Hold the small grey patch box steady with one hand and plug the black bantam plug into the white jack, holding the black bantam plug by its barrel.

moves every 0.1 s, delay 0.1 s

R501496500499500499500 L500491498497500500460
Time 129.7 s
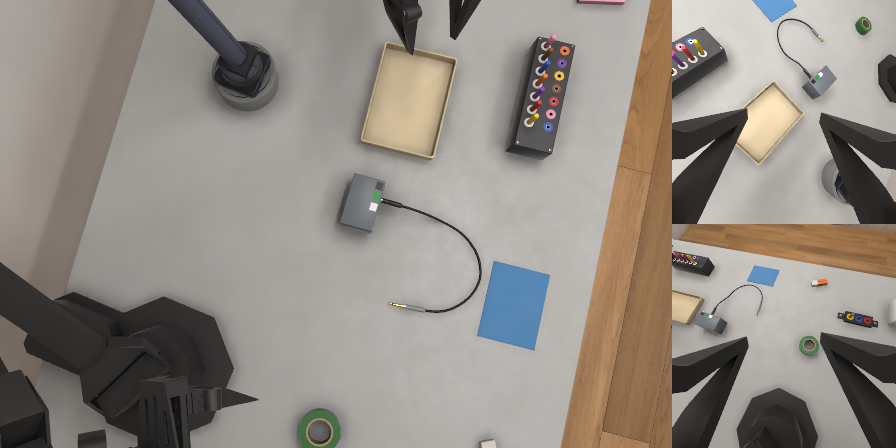C583 R475651217569572511512503401066 L526674331504583444416472454066

R503498501500498499500 L500491498497493505460
R505500503500496499500 L500491498497482513461
R509504506500492499500 L500491498496467523500
R512509509500488500500 L500491498495456531500
R515514512500485500500 L500491498495449536500
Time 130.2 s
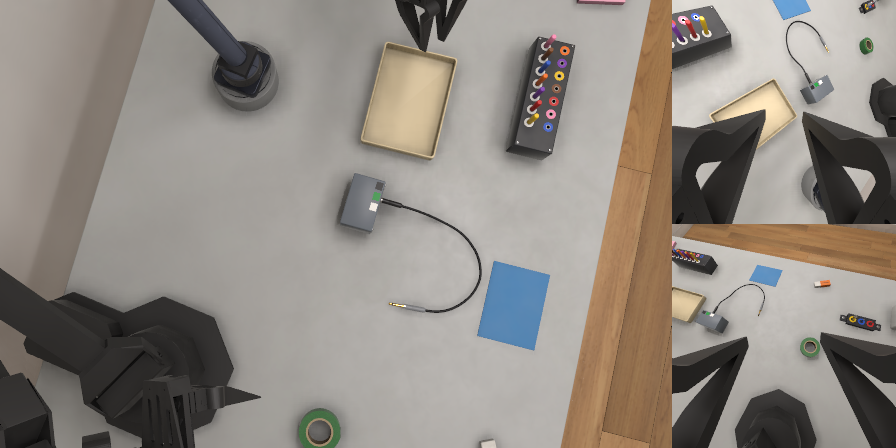C583 R477652218568572515518503402066 L526674331504583444442456432025

R518517515501483500500 L500491498495445538500
R520519518501482500500 L500491498495443539500
R521519521500482501500 L500491498495443540500
R521520523500482501500 L500491498495443540500
R520521524499481501500 L500491498495443540500
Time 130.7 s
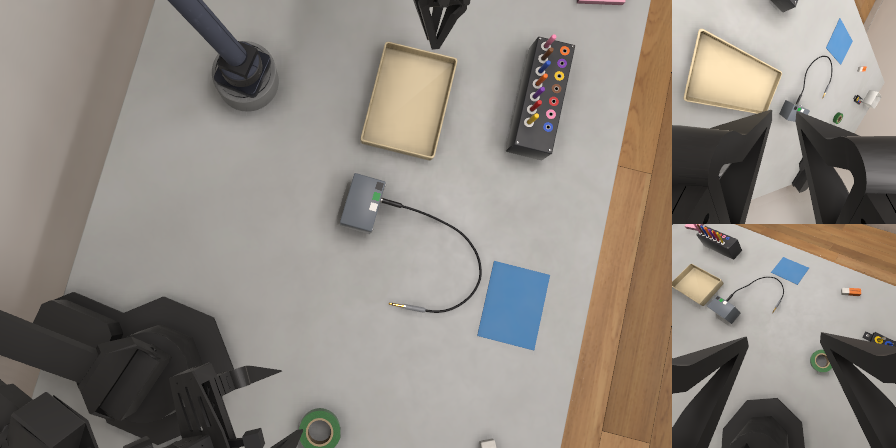C583 R483659224562573529539504408066 L526674331504583444527445421022

R519522524499482500500 L500491498495443540500
R518522526500482500500 L500491498495443540500
R518522529500482500500 L500491498495443540500
R518522531499482500500 L500491498495443540500
R518522533499481500500 L500491497495445538500
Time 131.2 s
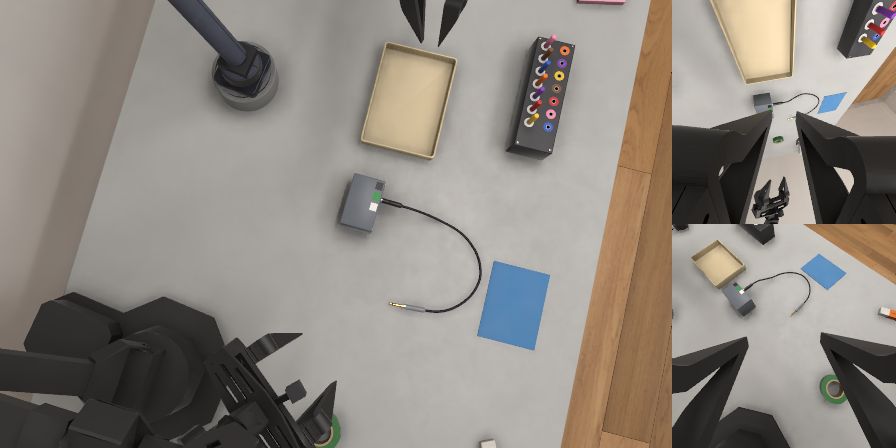C583 R491669235551574544563503422066 L526674331504583444598487488022

R517523534499481500500 L501491497495447536500
R515524535498482501500 L501491497495454532500
R515525537498482501500 L500491497496461527500
R514527539498482500500 L500494493496472522500
R514528539498482499500 L499499486497482518500
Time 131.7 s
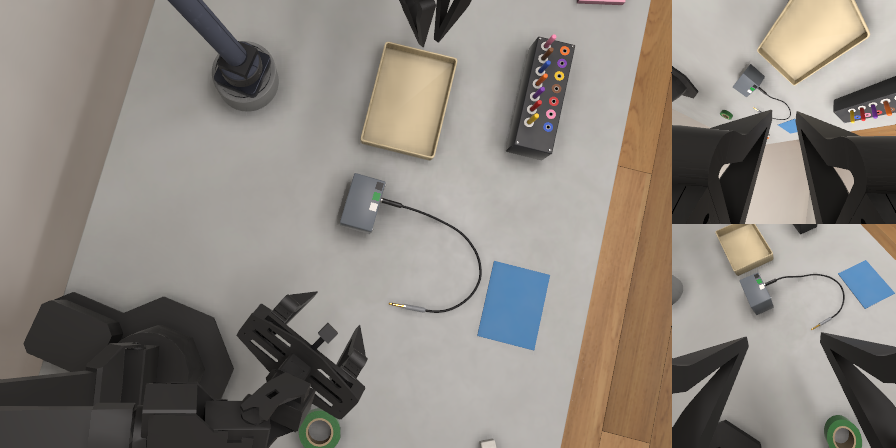C583 R496680249536577553581503441066 L526674331503583444582530549022

R513528539498482499500 L499506476498489517500
R512528541497483499500 L500510466499491519500
R511525541497484498500 L500513459500491522500
R511521539497485497500 L500515456500492523500
R510517534498487497500 L500515456501492523500
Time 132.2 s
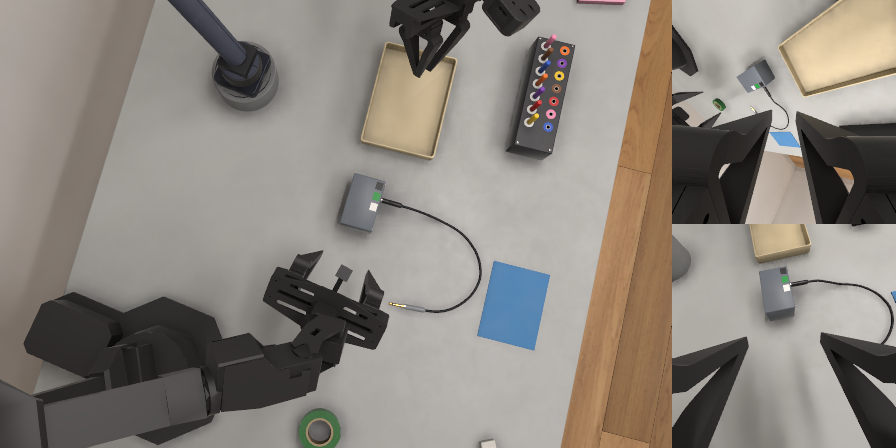C583 R499694264522580556592502462066 L524682320488584446564548560022

R510514528499490497500 L500515457502492523500
R508509522500493497500 L499515456503492523500
R507506516500495498500 L499515455503492523500
R506501511500496498500 L500514457504493522500
L500512460504493520500
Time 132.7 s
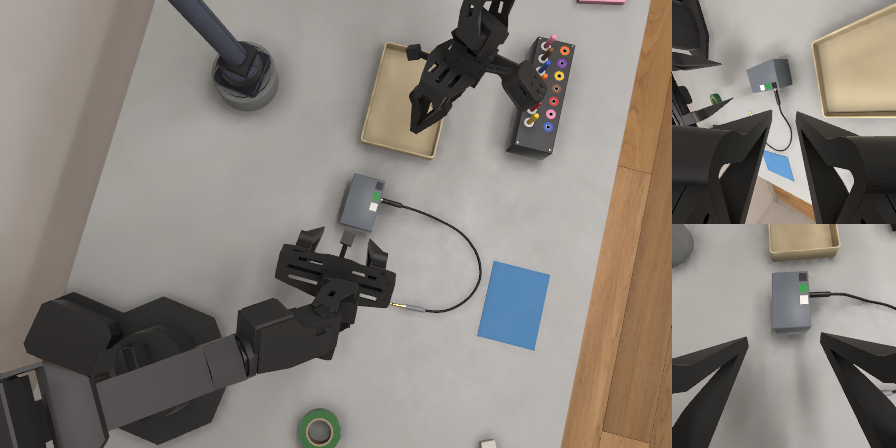C583 R500700272516581557596501471066 L523692306470581450543558569022

R506495505 L501508465503494517500
L500503470502495514500
L501499476501496510500
L502496481500497508500
L503493485
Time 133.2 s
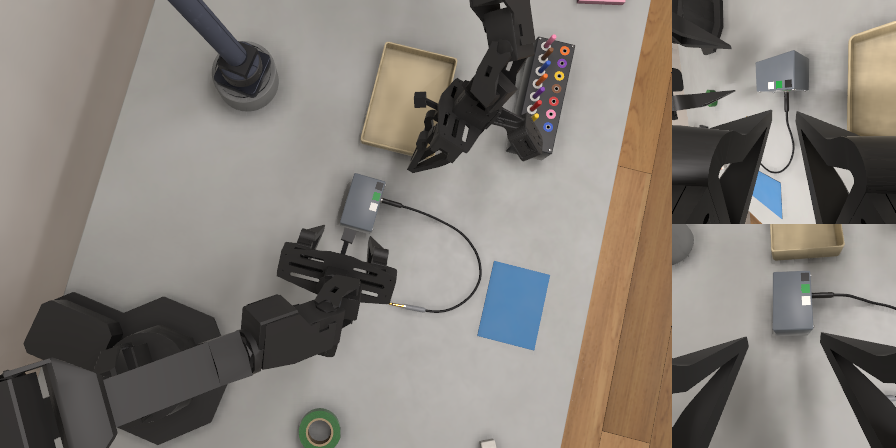C583 R500701272516581557596501472066 L522699295456577455525559577022

L504491489498498503500
hold
hold
R506495504501500497500 L503488494
R508503503503501497500 L501495490498499500500
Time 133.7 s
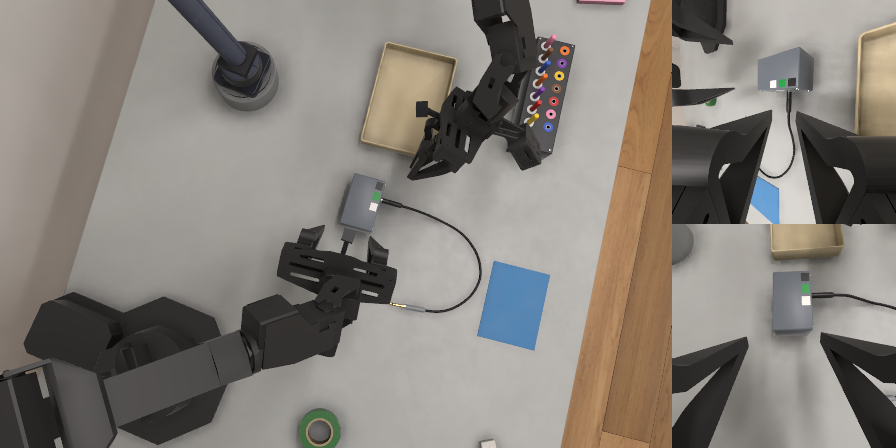C583 R500701272516581557596501472066 L522700294454577455523559577022

R510512504505502498500 L499504485499498500500
R510521509506503499500 L496514480500498500500
R511526513507504500500 L492519477501498501500
R512523516505503499500 L488517477
R511518518504502498500 L488512479499499501500
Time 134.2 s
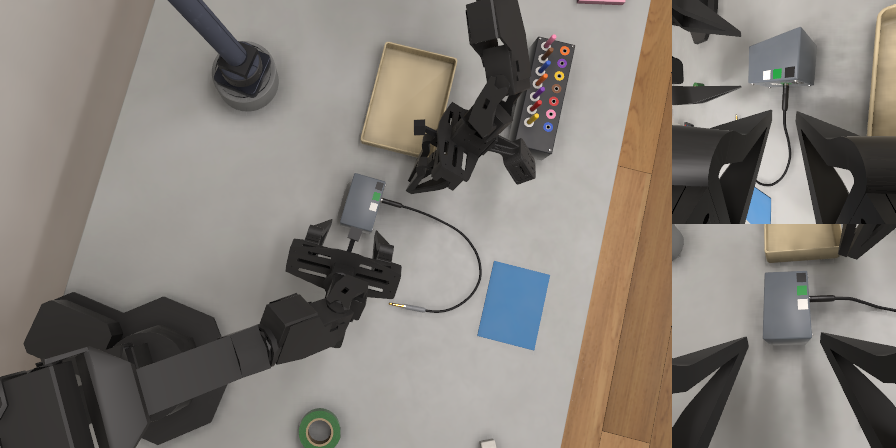C583 R504708276519577561595501470066 L521710289455578457520556580022

R509513516 L489506482
R507509513 L490501484
R507505510 L491497486
R507501508501500498460 L492495488
R506498506501500498460 L493493489
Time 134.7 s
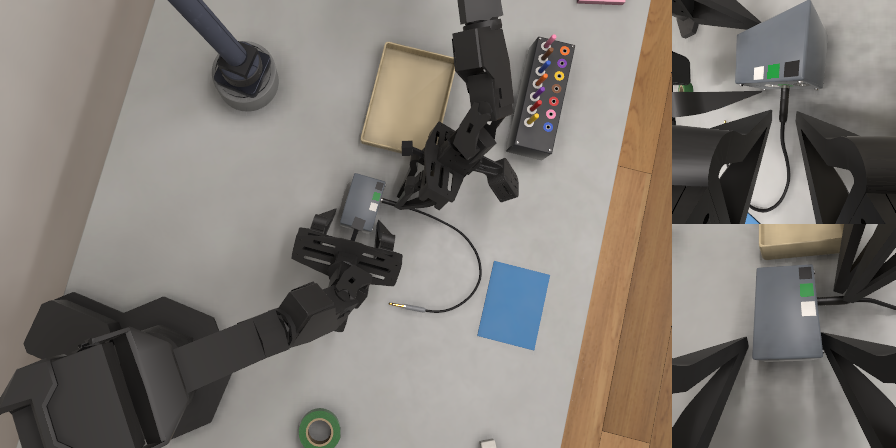C583 R505714279519576562595502469062 L518715285454578457519555581022

R506496505501500498460 L494492490
R505495504501500498460 L495490491
R505495504501500498490 L495489491
R505495504501499498490
R505495504501499498490
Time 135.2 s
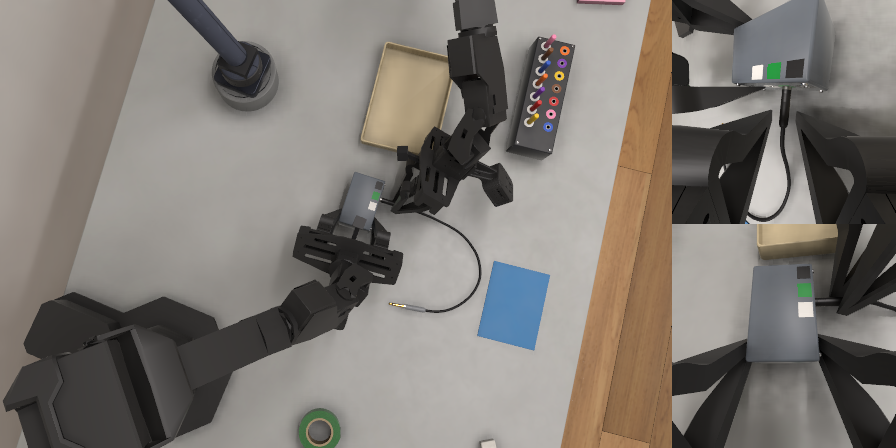C583 R505715280519576562595502468050 L517717284455578457519555581022

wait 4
L495481496496502499500
L493477498495504499478
L493475498
hold
hold
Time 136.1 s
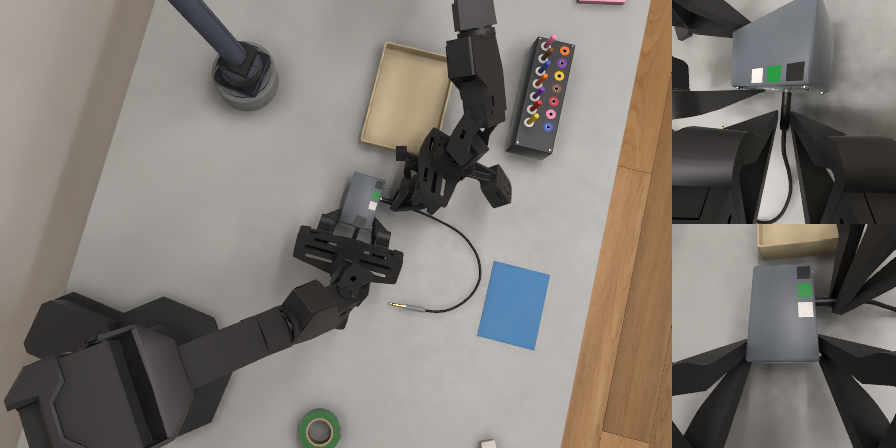C583 R506715280519576562595502469050 L517717285454578458521555580007

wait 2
R498501502499498499500 L514477494495498499500
R492506502498496500500 L532479492495494498500
R489508503497494500500 L547479492494491497500
R487508505497493501500 L560479491494489497500
R485508506 L568482491494487497500
R485508507497492501500 L573484491
R485508506 L570485492495488497500
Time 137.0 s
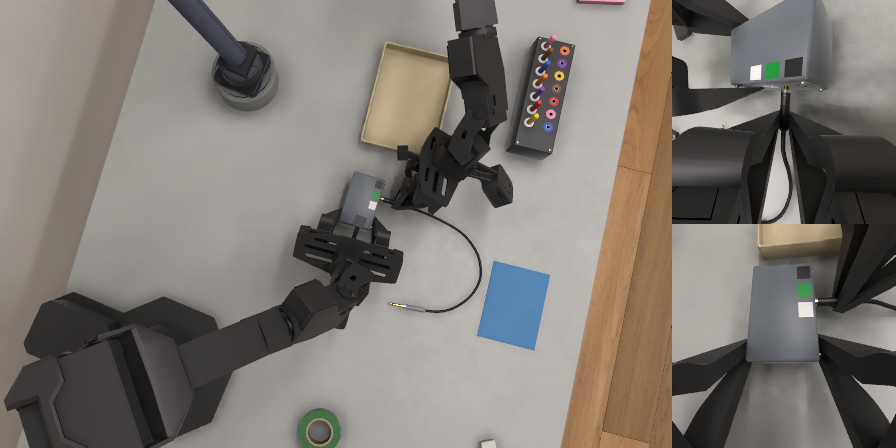C583 R506715280519576562595501469050 L518717285455578458521556580007

R487508505498494501500 L564486491495490497500
R494503503500497500500 L534488488497497499500
R502497501501501500500 L486489484499507501500
R503496500502502500500 L461488484499511502500
R504496500 L466487487
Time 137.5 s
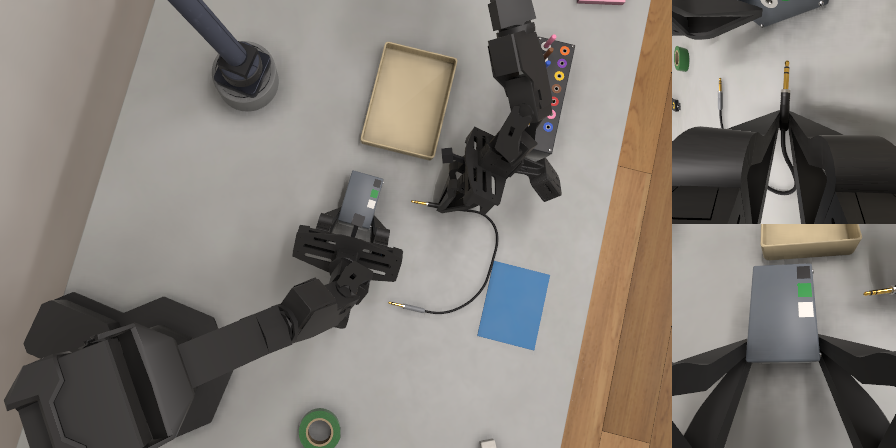C583 R505715280519576562596500471050 L534717283459579454516556581007

R504496500501502500500
hold
L503486494
L502486494
R503496501 L500486492
R502496502501500499500 L497486489497498501500
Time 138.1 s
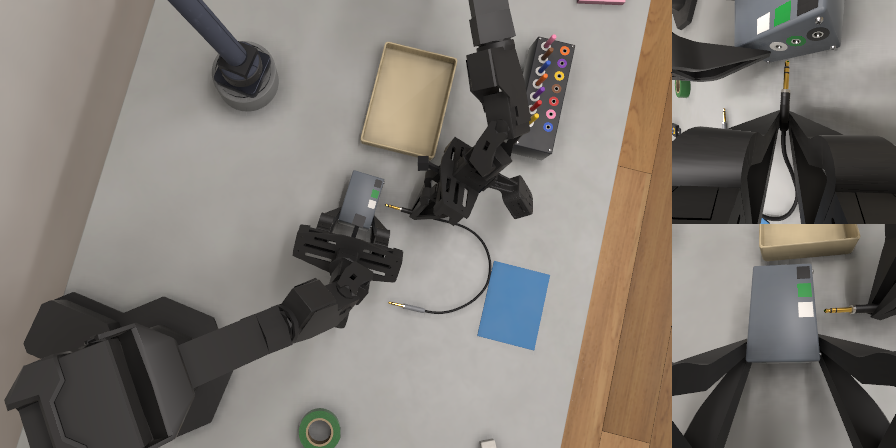C583 R505715280519576563595502470050 L524717281454579459522555580007

L496486488
L494486488496499501500
L493486490
L493486491
L494485493
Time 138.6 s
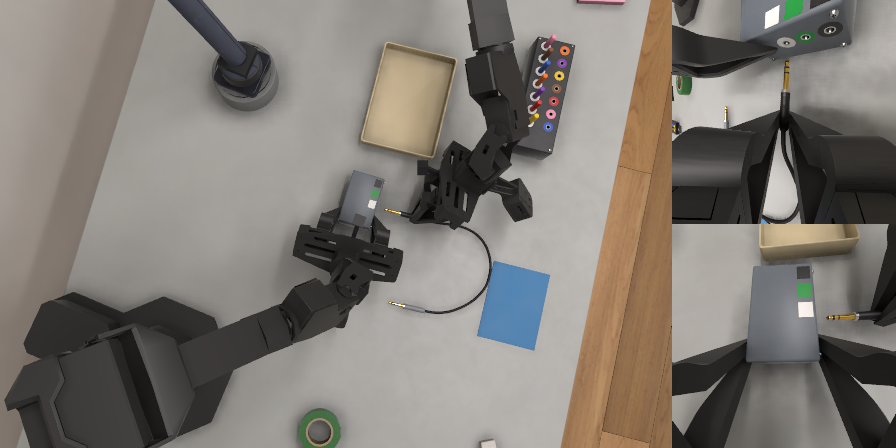C583 R505715280519576563595502469050 L524718279454578458520556581007

L494485494
hold
L495485495497501500500
hold
hold
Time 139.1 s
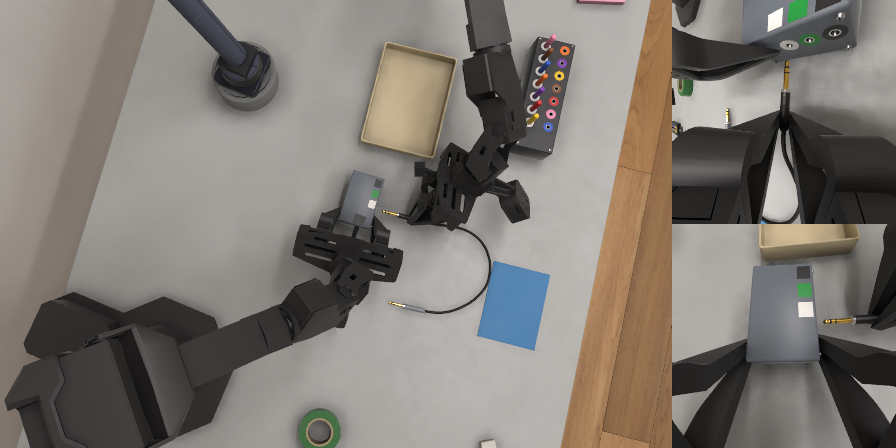C583 R505715280519576563595502469050 L523718279454578457520556581007

hold
L495482495496502501500
L493479496496503501500
L492478496
L492479495496502501500
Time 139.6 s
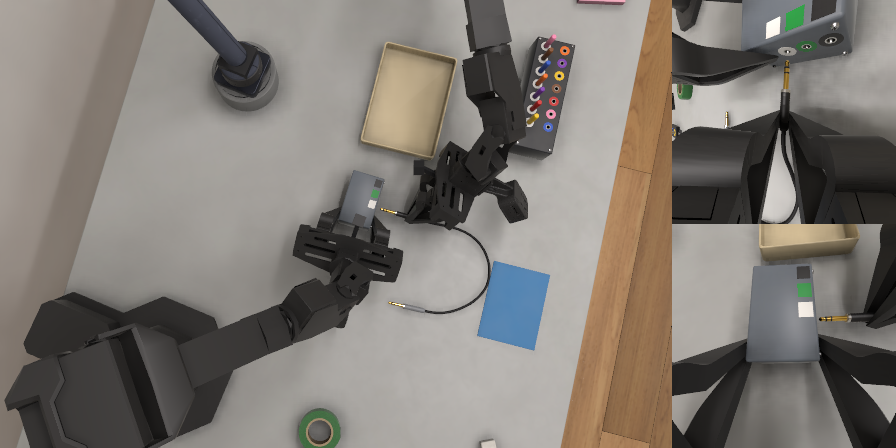C583 R505715280519576563595502469050 L522718280452578459521555581007

L492479495
L491479495
L491480495496502500500
L492480495
L493481495
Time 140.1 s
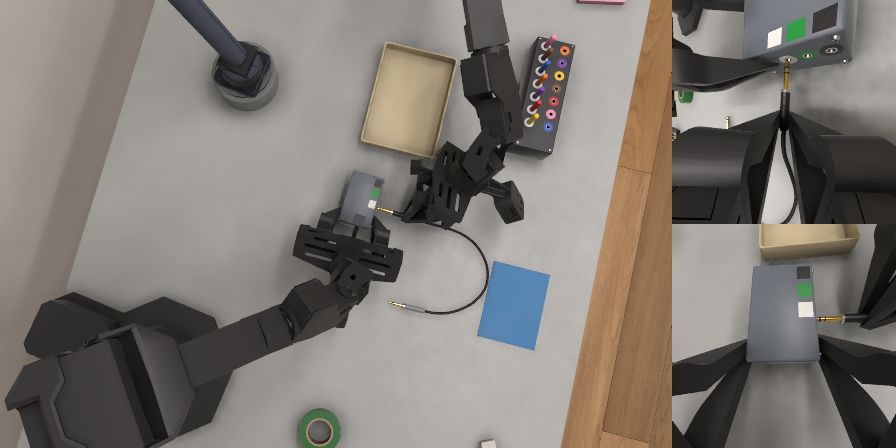C583 R505715280519576563595502469050 L520717280451577460521555581007

L493481495497501499500
L487481496497502500500
L482481497497504500500
L482481496
hold
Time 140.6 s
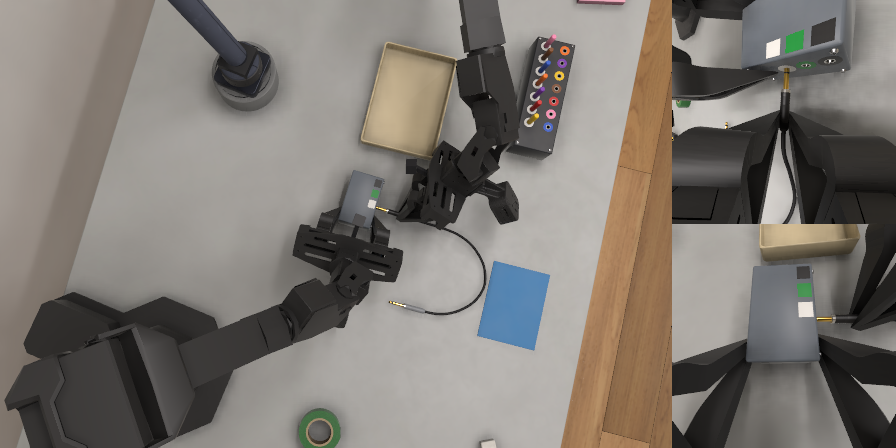C583 R505715281519576563595502470050 L519718280451578461522554581007

hold
R505501495499502499500 L470477497495504500500
R508505488497504499500 L453474500494506500500
R513505484497507499500 L432473504494509501500
R517505481497509498500 L415474509496513502500
R517504482 L413475511499514504500
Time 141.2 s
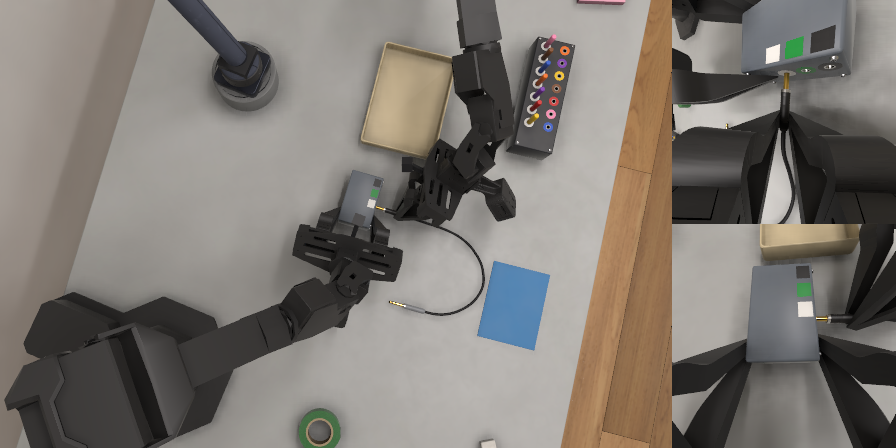C583 R505715280519576562595501470050 L517717281452578459522556580007

R516504484 L416476512500514504500
R517504480 L418476508499514504500
R518504476 L418475504496514502500
R518504475 L423474500494514502500
L423474499493514501500
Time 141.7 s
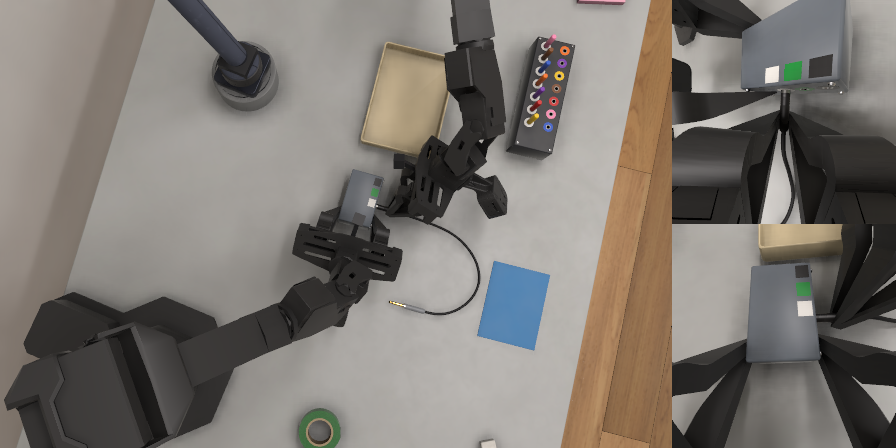C583 R505715281519576562595501469050 L515717282452578460522555581007

R517505478 L423477502495514502500
R516505481 L423481504498514503500
R516505482 L422482505
R516505482497508499500
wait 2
R512504485498506499500 L446477501496509503500
R508503489498503500500 L470473496494505502500
R502503493499500501500 L491475494494501501500
R496504498499498501500 L510478492494497500500
